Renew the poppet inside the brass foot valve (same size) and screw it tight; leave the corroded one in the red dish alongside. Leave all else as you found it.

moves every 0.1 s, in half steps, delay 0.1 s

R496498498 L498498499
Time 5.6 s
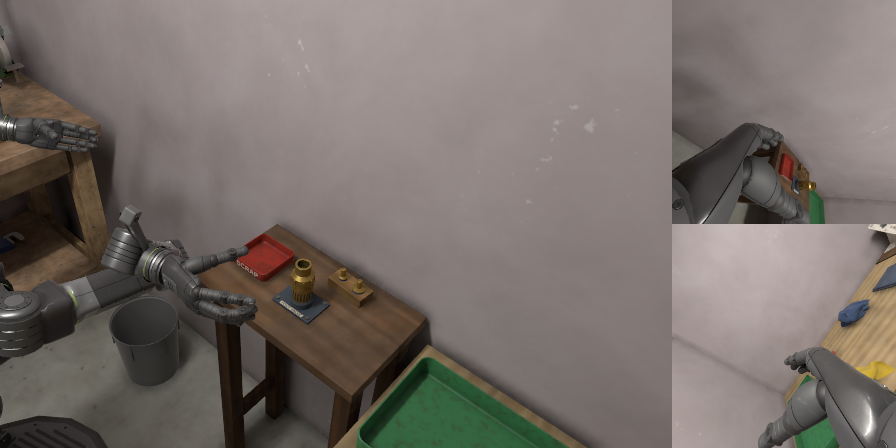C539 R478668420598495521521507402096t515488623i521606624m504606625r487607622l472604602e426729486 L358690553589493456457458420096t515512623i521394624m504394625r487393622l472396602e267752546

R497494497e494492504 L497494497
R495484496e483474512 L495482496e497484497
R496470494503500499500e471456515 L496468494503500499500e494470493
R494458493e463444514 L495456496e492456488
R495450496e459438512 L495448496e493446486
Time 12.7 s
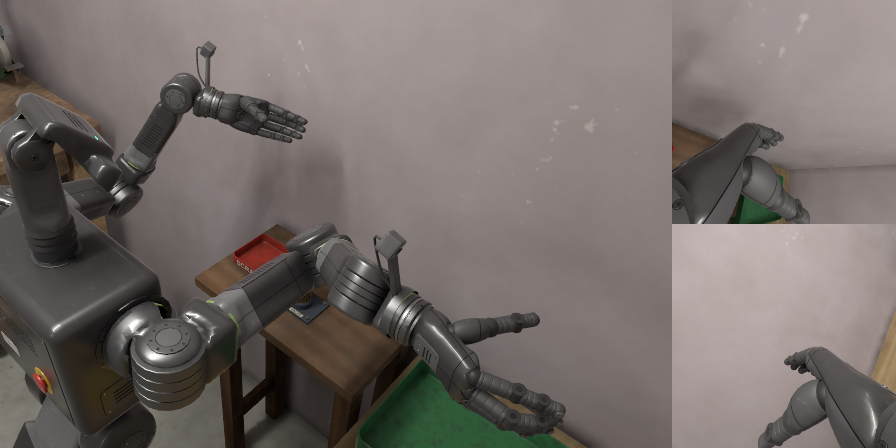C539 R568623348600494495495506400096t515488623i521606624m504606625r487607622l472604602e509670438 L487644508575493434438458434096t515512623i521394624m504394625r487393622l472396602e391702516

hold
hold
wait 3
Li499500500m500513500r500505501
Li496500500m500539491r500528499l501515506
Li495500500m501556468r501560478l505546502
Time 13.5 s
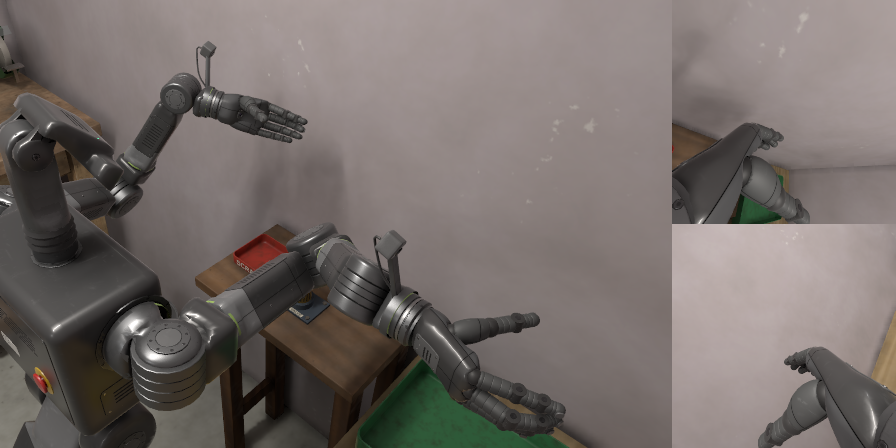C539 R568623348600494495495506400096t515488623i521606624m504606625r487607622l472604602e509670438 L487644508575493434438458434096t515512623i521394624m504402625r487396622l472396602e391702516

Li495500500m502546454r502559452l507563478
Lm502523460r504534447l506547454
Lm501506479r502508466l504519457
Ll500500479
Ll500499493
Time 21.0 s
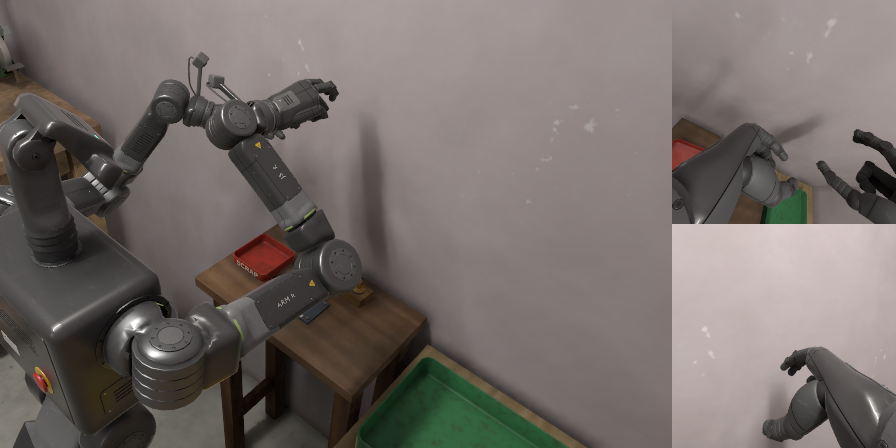C539 R501640510535566566571435527075t515502624i524592626m506592625r490540566l479539560e513676434 L481657513584511447456457421015t515475624i515432625m506456574r491460566l479461560e383703517

R503628500463506523500 L463588523521466533500
R505622491464508524500 L464580521521466533500
R505600486473508521500 L471566517517472526500
R501572487481506515500e516500485 L478548512512480519500
R502558486483506512500e547450473 L483540509509484517500
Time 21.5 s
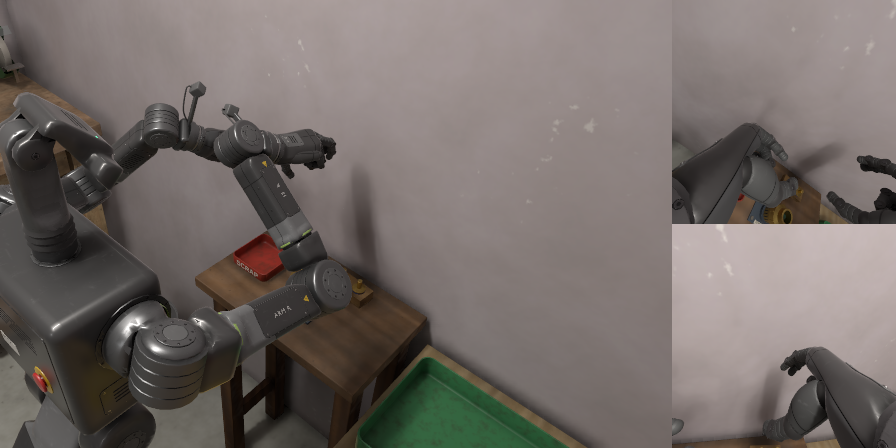C539 R501671509524587542583459538075t515502624i524592626m506592625r490540566l479539560e510689433 L473678520588540475490464407015t515475624i515432625m506456575r491460566l479461560e372704518

R508556480482508511500e550442470 L485538508509486517500
R509576473477512516500e541450470 L481554512514480521500
R504598463471516522500e533456473 L472572518518472528500
R507612452467522527500e530462473 L467584521520468532500
R505616442466526528500e523480475 L465588523521466533500
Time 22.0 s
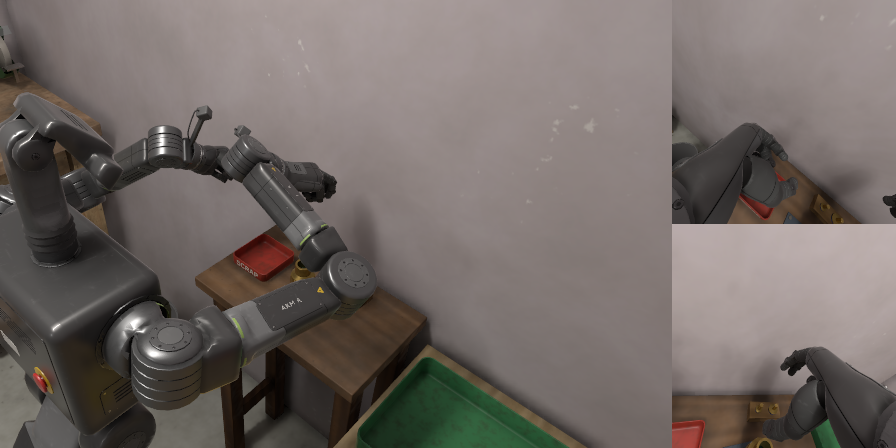C539 R502692502515596522591478535075t515502624i524592626m506592625r490540566l479539560e520677427 L467694525581558497513476404016t515475624i515432625m506456575r491460566l479461560e369705517

R504608446470524524500e516490480 L468582522521468533500
R500600453475518518500e513492482 L471576520520470529500
R499588469483512512500e510486490 L478562515515476525500
R501570484e506480497 L485544508511482518500
R501550496e501482501 L492522503
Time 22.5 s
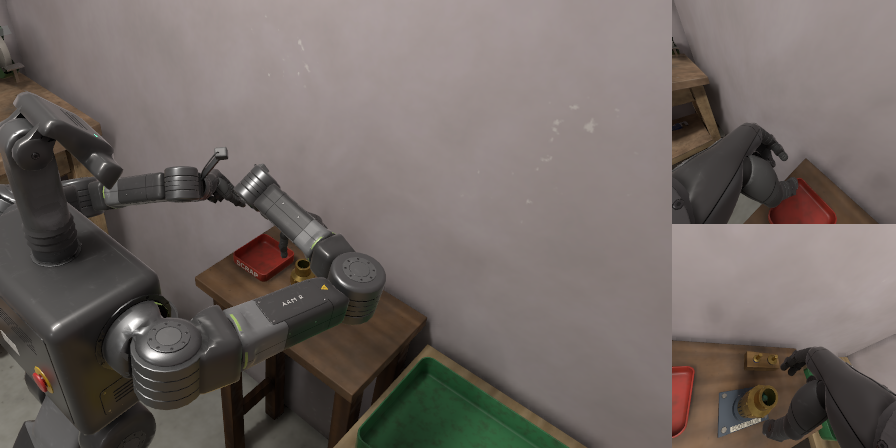C539 R502718490500600500598500521075t515502624i524592626m506592625r490540566l479539560e524674422 L459714532562574525540497409016t515475624i515432625m506456575r491460566l479461560e370708515

R500536497e501494499 L496508502503496503500
R497518497e499496501
L500498497
R500500497
hold
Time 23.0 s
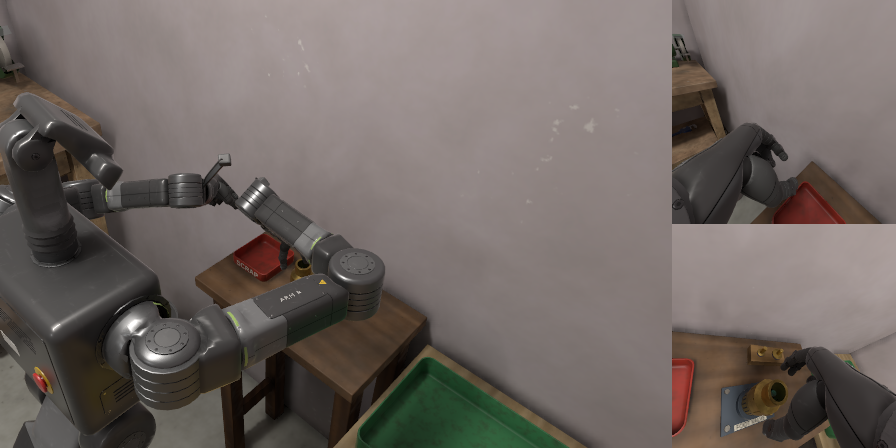C539 R502725490500600500598500521075t515502624i524592626m506592625r490540566l479539560e524671422 L458716532559575529543500410016t515475624i515432625m506456575r491460566l479461560e371709515

hold
R499498499
hold
L498496496
R500496497 L500496494
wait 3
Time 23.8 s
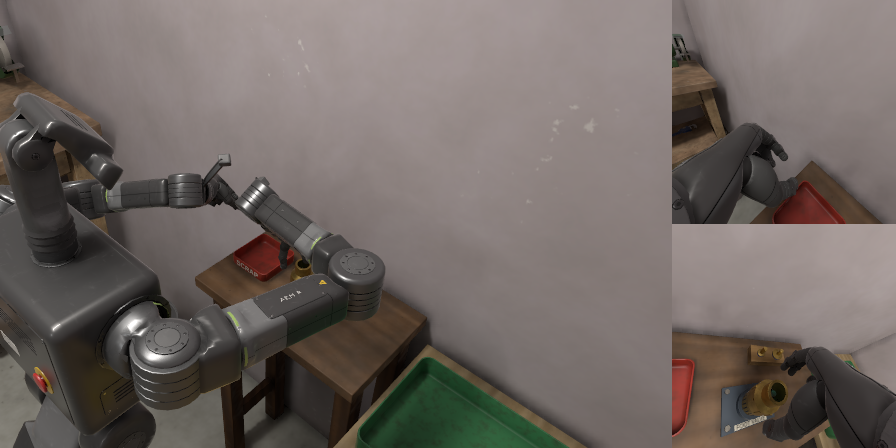C539 R502725490500600500598500522075t515502624i524592626m506592625r490540566l479539560e524671422 L458716532560575528543500410016t515475624i515432625m506456575r491460566l479461560e371709515

R499512499t500504500i500497500m500496500
R499526499t500505500i500496500m500495500
R499540499i500496500m500495500
R500542500t500503500i500499500m500499500
R499538499t500510500i500496500m500496500r500501498l500500498
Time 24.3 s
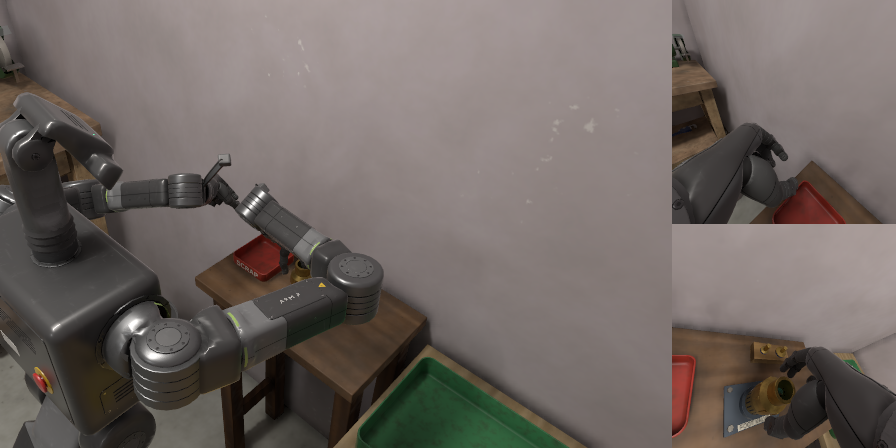C539 R502731491500600500598500522066t515506624i524588626m506587625r490540566l479539560e524674422 L458716532559575528543500410016t515475624i515432625m506456575r491460566l479461560e371709515

R499526499t500502500i500499500m500499500r500501500l500500499
R499512499t500499500i500499500
Rr500500501l501500501
Rt500497500
Rt500503500i500498500m500497500
Rt500509500i500492500m500491500
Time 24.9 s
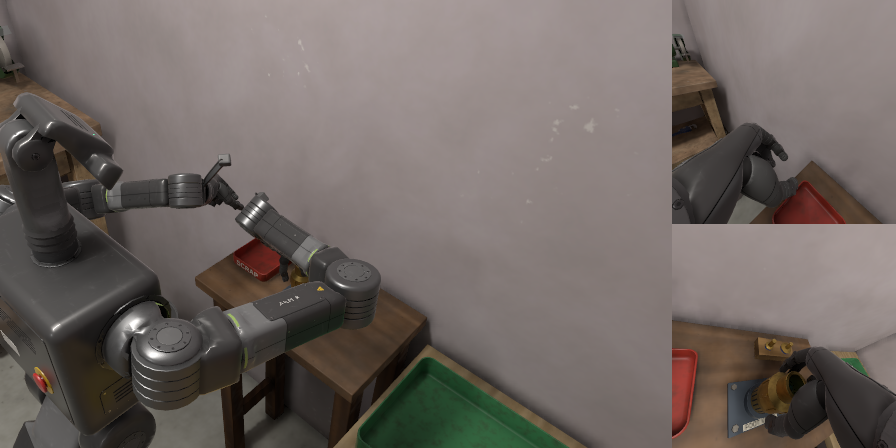C539 R501736491500600500598500522063t515508624i524586626m506586625r490540566l479539560e523677422 L458716532560575528543500410016t515475624i515432625m506456575r491460566l479461560e371709515

Rt500512500i500489500m500488500
Rt500511500i500488500m500492500
Rt500504500i500498500m500498499
Rt501518497i499493498m500493497r500500498l500500498
Rt503531493i498487498m500486496r500500497 L499496499
Rt503535491i498483497m500484496l501500497
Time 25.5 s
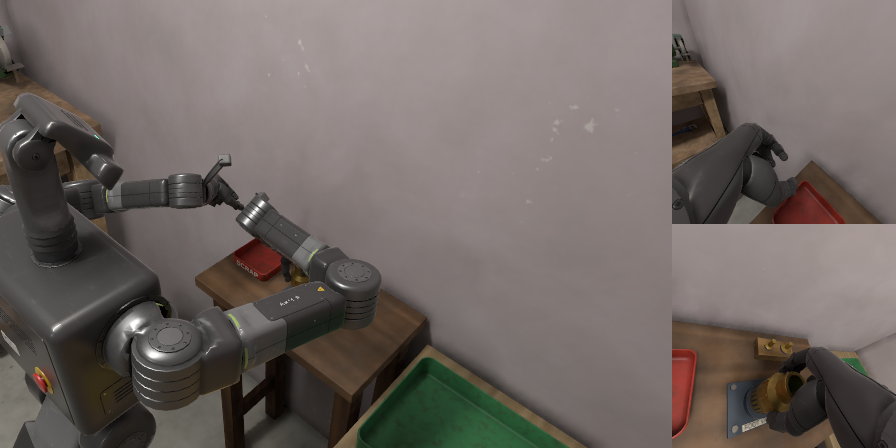C539 R502736491500600500598500521051t515514625i524580626m506580625r490540566l479539559e523677422 L458716532559575528543500410016t515475624i515432625m506456575r491460566l479461560e371709515

R500498500503494500500t506534490i498480496m500482495r500500497
R500498500501468501500m500482495r500500497l501501497
R500498500500436500500e532480456
R499498501500408500500r500500497l500500498
R496498504501390501500t499534490i498480496m502485496l500500498e546474420
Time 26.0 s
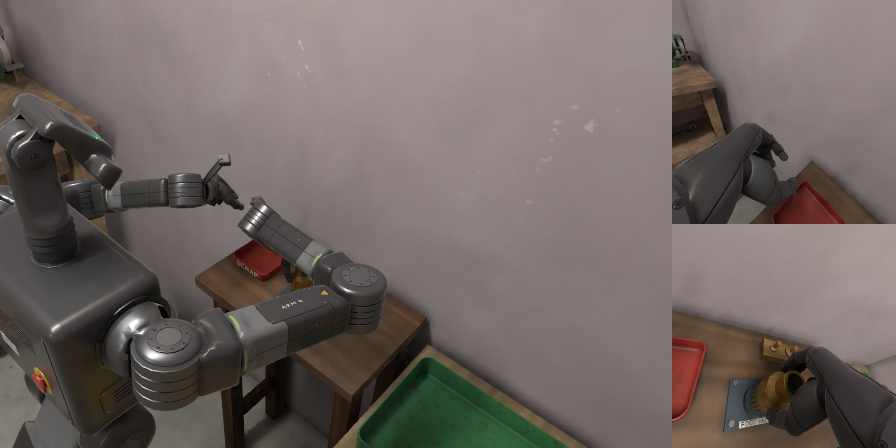C539 R502736490500600500591500541046t519517624i524579625m504576625r490540561l479540555e526676418 L458715532560575528543500410016t515475624i515432625m506456575r491460566l479461560e371709515

R496498504501380501500t498534490r500501497l500500498
R494498503501380501500
R494498500503396500500t502533491i498482497m501486496r500501498l500501498e522468447
R493498499501412501500t503531492i498483497r500501498
R493498499500422500500t504530492i498484497
